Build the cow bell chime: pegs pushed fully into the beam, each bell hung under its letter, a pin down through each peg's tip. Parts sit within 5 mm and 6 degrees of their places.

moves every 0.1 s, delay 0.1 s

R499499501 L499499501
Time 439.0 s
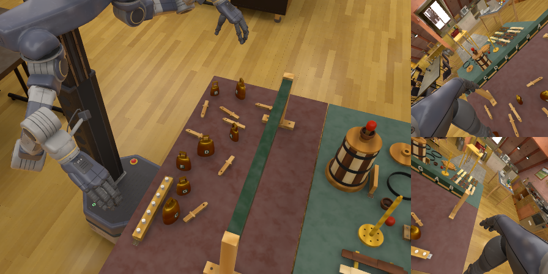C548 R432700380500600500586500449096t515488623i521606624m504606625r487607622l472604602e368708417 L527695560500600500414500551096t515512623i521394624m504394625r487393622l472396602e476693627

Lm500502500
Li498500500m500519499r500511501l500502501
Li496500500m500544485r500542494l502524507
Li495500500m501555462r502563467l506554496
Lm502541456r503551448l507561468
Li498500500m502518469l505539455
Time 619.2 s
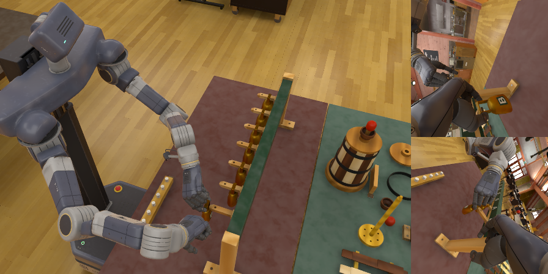C548 R497738360532594489532500595018t515524625i515570625m506543574r490540566l478539560e414722368 L505750398560577477537499593013t516473624i515435625m507455563r490457556l478459551e471747498

L518499494
L518499494
L518499495
L517500495
L512501497
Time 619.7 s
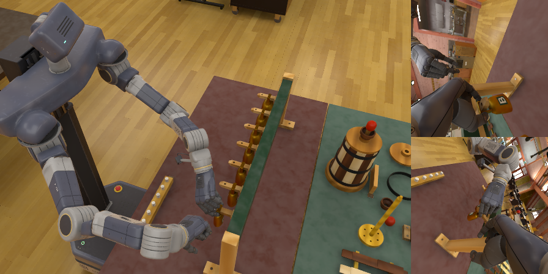C548 R497738360532594489532500595018t515524625i515570625m506543574r490540566l478539560e414722368 L514750395560577477537499593013t516473624i515435625m507455563r490457556l478459551e471743495

L507502499
L503501500t500486497
hold
hold
hold
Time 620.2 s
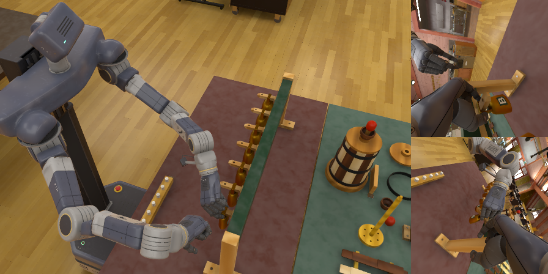C548 R497738360532594489532500595018t515524625i515570625m506543574r490540566l478539560e414722368 L517751394560576477537499593014t515473624i515435625m507455563r490457556l478459551e472741494

Lt500489497i501511497
Lt500496499i500504499
L499499502t500501500i500499500
Lt500502500i500498500
Lt500503500i500497500
Lt500504500i500496500
Lt500506500i500493500m500501505r500502504l500501502
Lm499500506r500501503l501502505
Lm499500506r500502507l500501504
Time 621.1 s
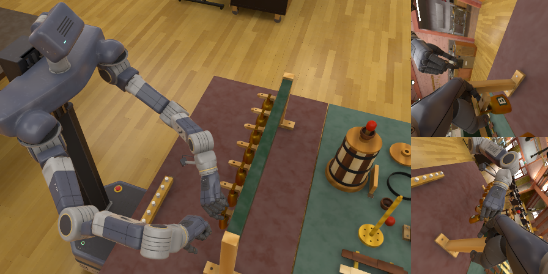C548 R497738360532594489532500595018t515524625i515570625m506543574r490540566l478539560e414722368 L517751394560576477537499593023t515480624i515427625m507456566r490458558l478459552e472741494

L499498501t500501500m499500506r500500504
L498491502m500501505r500500502l500500502
L495484503r500500502e504492501
L489481505500498501500
L482483507501496502500r500500502l501500502
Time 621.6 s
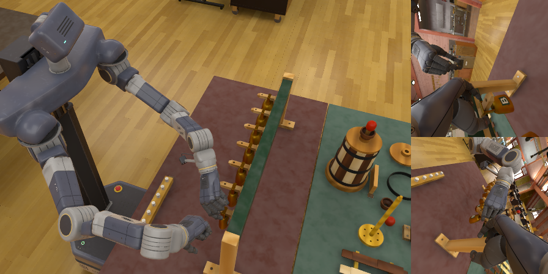C548 R497738360532594489532500595018t515524625i515570625m506543574r490540566l478539560e414722368 L517748394560576477537499593026t515482624i515425625m506457573r490459563l478460557e472739494

L471490509502492506500r500500502
L461498510502488509500t500496500i500504500r500501502l501501502
L457508509502485510500t500495500i500505500
L458516508502485510500t500495500i500505500
L460521507502485511500t500499500i500502500
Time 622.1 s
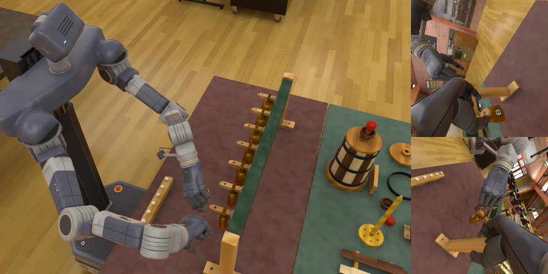C548 R497738360532594489532500595018t515524625i515570625m506543574r490540566l478539560e414722368 L500745398554584489520500598022t515479624i515428625m506457574r490460566l479461559e471742493

L460523505501485512500t501496499i501505499
L460524504500484511500t500498500i500502500
L461524504500484511500t500496499i500504499
L461524503499485511500t501492498i501508498m500500498r500500497l500499498
L461524503498485511500t500499500i500502500m500500501r501500500l500499500
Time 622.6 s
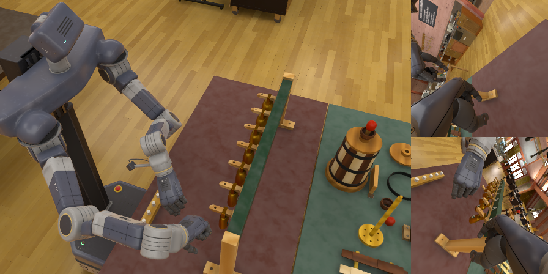C548 R497738360532594489532500595018t515524625i515570625m506543574r490540566l478539560e414722368 L478758401536593504491499600015t515474624i515432625m506457574r490460566l479461559e463751490

L460524503498485511500t500496500i500504500m500500499r500500499l500500499e484516499
L461524503497485511500t499504501i499495501m500499502r500500502l500500501
L461524503496485510500
L461525503496485510500
L463525503496485510500t500502501
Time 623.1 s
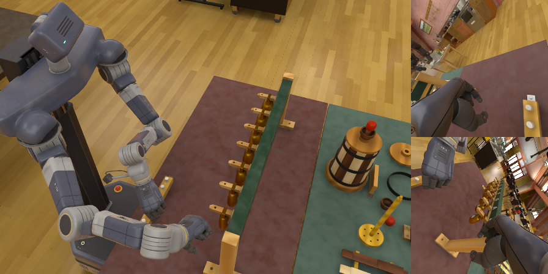C548 R497738360532594489532500595018t515524625i515570625m506543574r490540566l478539560e414722368 L456772402515599506464500593013t515473624i515433625m506456574r490460566l478461559e453761490

L467524503495486509500
L476521503496490506500
L485516502497494504500
L493508501499497502500
hold
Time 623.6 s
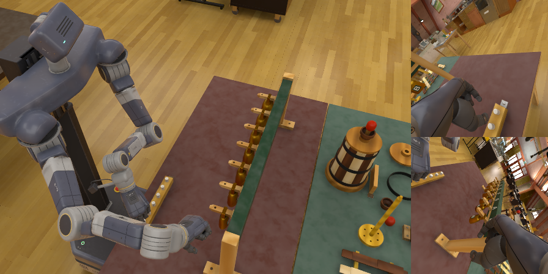C548 R497738360532594489532500595018t515524625i515570625m506543574r490540566l478539560e414722368 L440784403500600501445500583016t515475625i515432625m506456575r490460566l478461559e444769493

L500499501
hold
L500500501
L500506501
L500513501
L499522501
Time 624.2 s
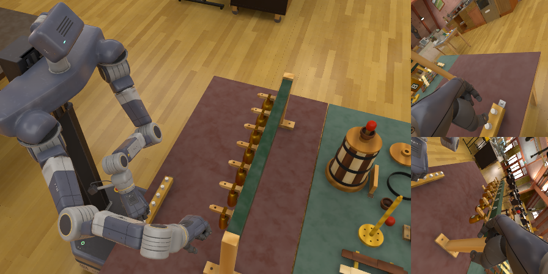C548 R497738360532594489532500595018t515524625i515570625m506543574r490540566l478539560e414722368 L440786403500600501444499583016t515475625i515432625m506456575r490460566l478461559e443770493

L499529501
L500528502499500500500
L500523502t500494500i500503501
L499515501
L499509501t500494500i500505500
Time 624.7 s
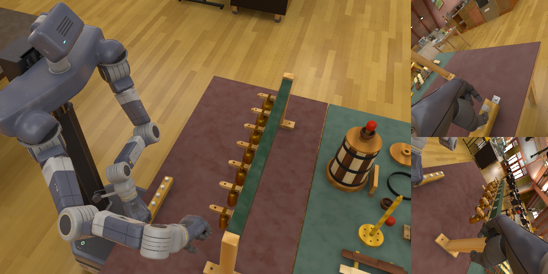C548 R497738360532594489532500595018t515524625i515570625m506543574r490540566l478539560e414722368 L440800403500600500444500583015t515474625i515432625m506456575r490460566l478461559e440774498

L499505501t500494500i500507500
L499502501t500495500i500507500
Lt500495500i501506500
Lt500497499i500504499
Lt501493497i501508497m500501498r500500498l501500499
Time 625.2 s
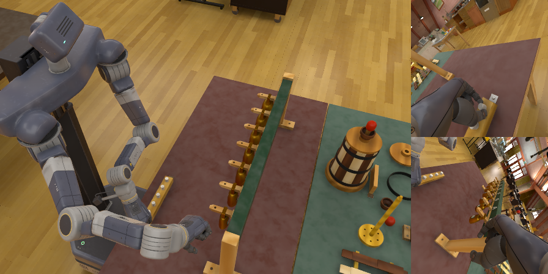C548 R497738360532594489532500595018t515524625i515570625m506543574r490540566l478539560e414722368 L440803403500600500444500583004t515466625i515439626m506456575r490460566l478461559e440775499

Lt501489496i502512496m500500497r500500497l501500497
L500498501t501488496i502511496
L500493501t501490497i502509497m500500497r500500497l501500497
L500486501m500500497r500500497
L499481501t501491497i501508497m500500497r500500497l500500498
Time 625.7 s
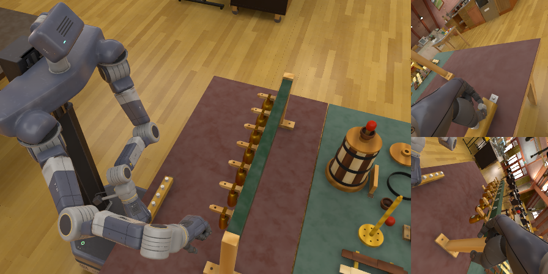C548 R497738360532594489532500595018t515524625i515570625m506543574r490540566l478539560e414722368 L440801403500600500444500583002t515466624i516441626m506456571r490460562l479461556e440774498

L501477501t501492498m500500497r500500497l500500498e508492492
L512470502m500500497l500500498
L523465504i501508498m500500497r500499497l500499498
L532463504t501492498i501507498m500500497
L537463503
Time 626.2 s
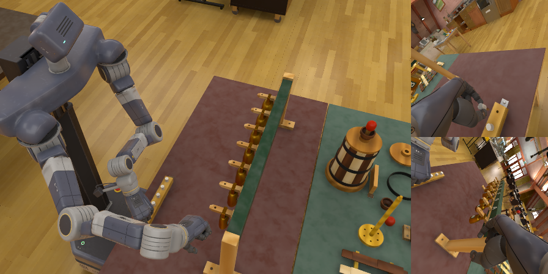C548 R497738360532594489532500595018t515524625i515570625m506543574r490540566l478539560e414722368 L447786403500600500444500583003t515466624i516440626m507456566r490460558l479460553e446769495

L539463502m500500498r499498499l500499499
L538463502
L538462501
L537461500
L537461499
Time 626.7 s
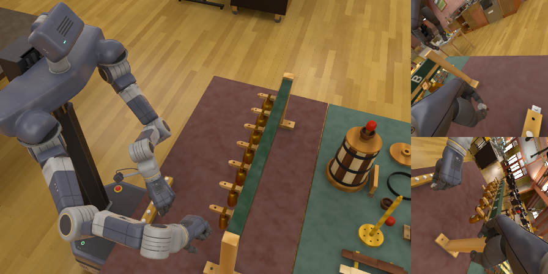C548 R497738360532594489532500595018t515524625i515570625m506543574r490540566l478539560e414722368 L466768404500600500444500583003t515466624i516440626m507456564r490458557l478459552e454760491

L537461498
L537461497
L537462497
L538463496
L539465495
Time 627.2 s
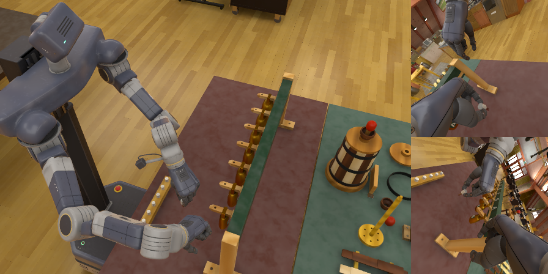C548 R497738360532594489532500595018t515524625i515570625m506543574r490540566l478539560e414722368 L488745402499600500444499583003t515466624i516440626m507456564r490458557l478459552e465739484

L541471494
L540479493500499499500
L532490494
L520499495
L509503498
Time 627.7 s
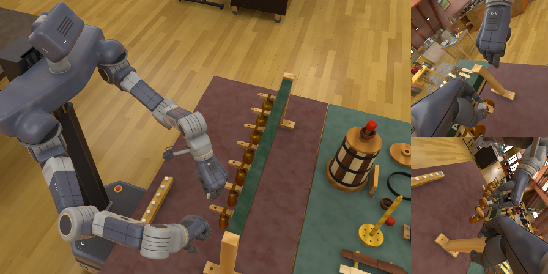C548 R497738360532594489532500595018t515524625i515570625m506543574r490540566l478539560e414722368 L507734398499600501444499583003t515466624i516440626m507456564r490458557l478459552e467724480

hold
hold
hold
hold
L500503501499500500500
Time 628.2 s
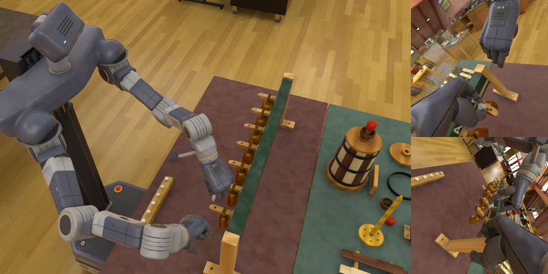C548 R497738360532594489532500595018t515524625i515570625m506543574r490540566l478539560e414722368 L510735397500600500444500583003t515466624i516440626m507456564r490458557l478459552e467723480

L501507500
L502510500
L501510501
L500510501
L500511502
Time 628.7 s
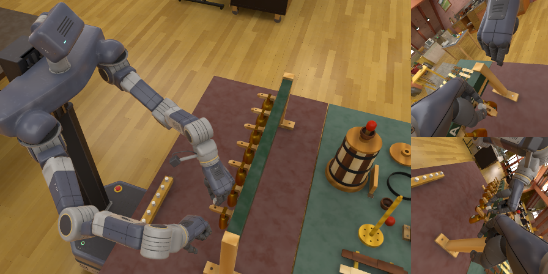C548 R497738360532594489532500595018t515524625i515570625m506543574r490540566l478539560e414722368 L511739396500600500444500583003t515466624i516440626m507456564r490458557l478459552e467725480

L499511502e502505504
L499510502
L499510502
L499509502
L499505501
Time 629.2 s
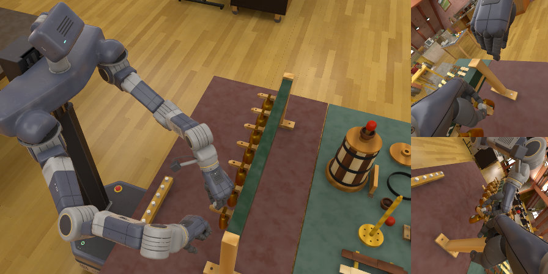C548 R497738360532594489532500595018t515524625i515570625m506543574r490540566l478539560e414722368 L511745396500600500444500583003t515466624i516440626m507456564r490458557l478459552e468729482

hold
hold
Lt502493498
Lt502494499i501505499
Lt500498500i500502500
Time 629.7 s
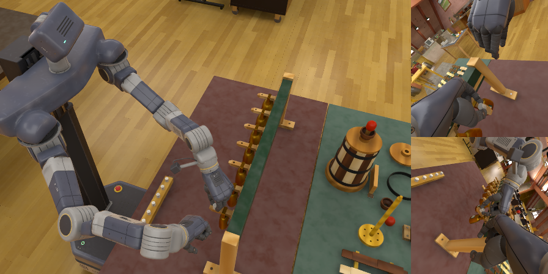C548 R497738360532594489532500595018t515524625i515570625m506543574r490540566l478539560e414722368 L511746396500600500444500583003t515466624i516440626m507456564r490458557l478459552e468730482

L499500502t500501500i500499500
Lt500502500i500498500
Lt500503499i500497499
Lt500504500i500496500
Lt499504500i499496500m500500502r500500503l500501502
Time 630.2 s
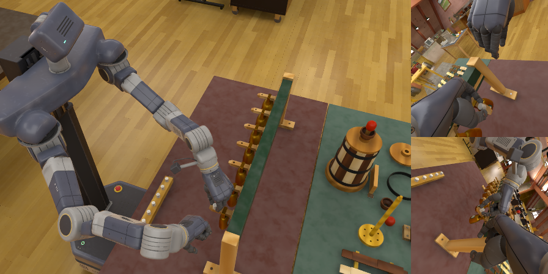C548 R497738360532594489532500595018t515524625i515570625m506543574r490540566l478539560e414722368 L511747396500600500444500583008t515469624i516437625m507456564r490458557l478459552e468730482

Lt500503500m500501507r500501504l500502505
hold
Lm500500504r500503504
L498498502m500500502r500502504l501500502
Lm500500502
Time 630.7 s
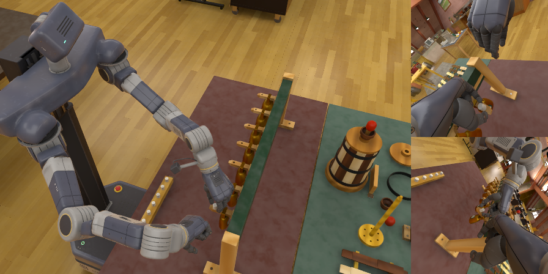C548 R497738360532594489532500595018t515524625i515570625m506543574r490540566l478539560e414722368 L510746396500600500444500583012t515472624i515434626m507457571r490461563l478461557e468730482

Ll501500502
Lm499500502r500499502
Lm499500502l500500502
L499496501
L499489501
L496484503m500499501
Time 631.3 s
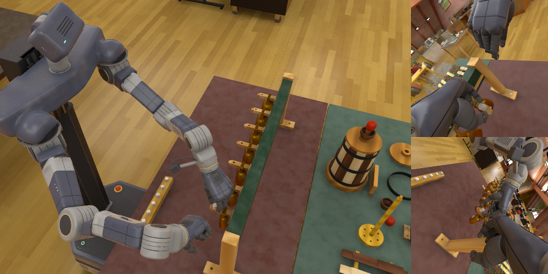C548 R497738360532594489532500595018t515524625i515570625m506543574r490540566l478539560e414722368 L510745396500600500444500583012t515472624i515434626m506457574r490460566l478461560e468730482

L490483506500498500500
L479488508500495500500
L465497511500492500500
L457509511500491500500t500503500i500498500
L456521511500490500500
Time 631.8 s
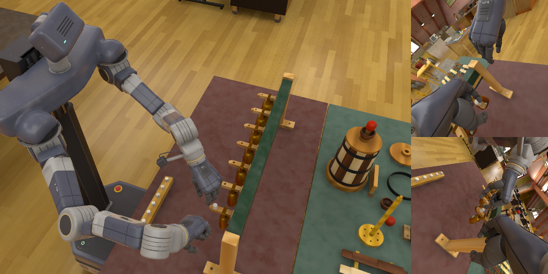C548 R497738360532594489532500595018t515524625i515570625m506543574r490540566l478539560e414722368 L497741400500600499435501576013t515472624i515434626m506456574r490460566l478461560e466736483

L457529510500489500500
L459533509500489501500
L460534509501490501500
L461534509501489500500
L461533509500489500500
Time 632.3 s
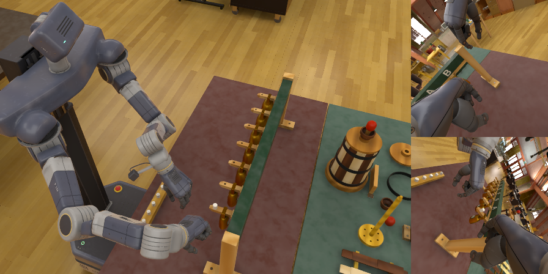C548 R497738360532594489532500595018t515524625i515570625m506543574r490540566l478539560e414722368 L477757404500600500423500563016t515475624i515432626m506456575r490460566l478461560e459750485

L461533510500490500500e483521505
L460532511501490500500
L460531511501489501500
L461530511500489501500
L462529511500490500500
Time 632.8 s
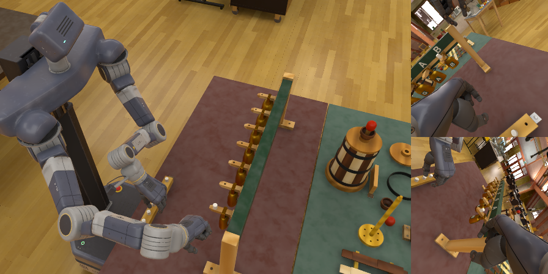C548 R497738360532594489532500595018t515524625i515570625m506543574r490540566l478539560e414722368 L456775409500600500411500546016t515475624i515432626m506456575r490460566l478461560e448762488

L468524509500492500500
L478517507500495500500
L488509505500497500500
L495503503
hold
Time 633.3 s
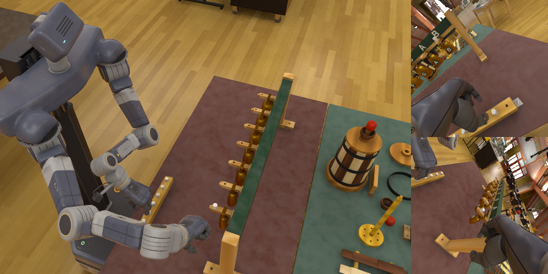C548 R497738360532594489532500595018t515524625i515570625m506543574r490540566l478539560e414722368 L443785413500600499407501536016t515475624i515432626m506456575r490460566l478461560e440769490

hold
hold
hold
L500500500
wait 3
L500506501
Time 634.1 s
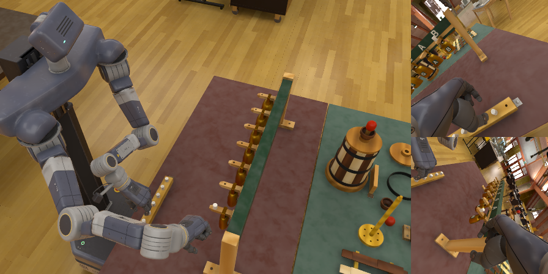C548 R497738360532594489532500595018t515524625i515570625m506543574r490540566l478539560e414722368 L444785412500600500407500536016t515475624i515432626m506456575r490460566l478461560e440768489

L500514501
L500523502
L499528502
L499528501500500500500
L499523501t500495500i500505500
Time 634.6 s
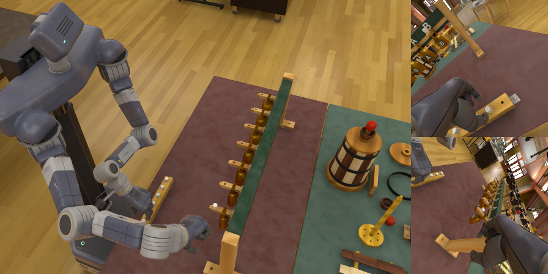C548 R497738360532594489532500595018t515524625i515570625m506543574r490540566l478539560e414722368 L444796413500600500407500536016t515475624i515432626m506456575r490460566l478461560e438772493

L500515501i500506500
L500509501t500495500i500507500
L500504501t500496500i501507500
L499502501t500496500i501507500
Lt500496500i501507500
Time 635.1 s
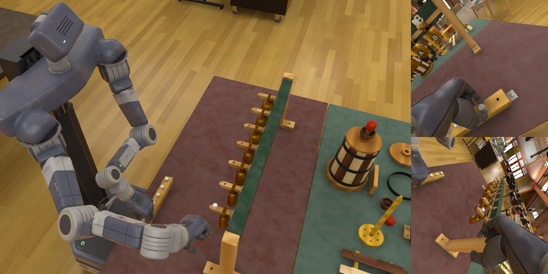C548 R497738360532594489532500595018t515524625i515570625m506543574r490540566l478539560e414722368 L444802412500600500407500536005t515468624i516441626m506456574r490460566l478461560e437774496

Lt500499500i500504499
Lt500495498i501508497m500500499r500500499l501500499
Lt501491497i502512495m500500497r500500497l501500497
L499499501t501489496i502512495e504498499
L499493501t501491497i502511496m500500497r500500497l501500497
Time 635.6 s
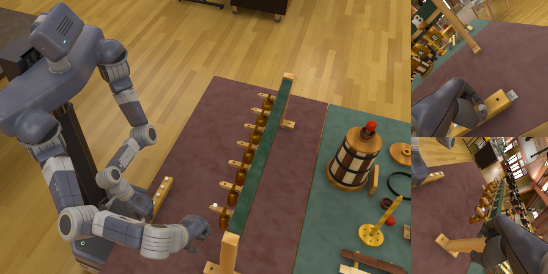C548 R497738360532594489532500595018t515524625i515570625m506543574r490540566l478539560e414722368 L444803412500600500407500536003t515468624i516443626m506456573r490460564l479461558e437774496

L499486501t501492498i502510497m500500497r500500497l501500498
L500480502i501509497m500500497l501500498
L502476502t501493498m500500497r500500497l500500498
L513469503i501508497m500500497l500500498
L526464504m500500497r500499497l500500498
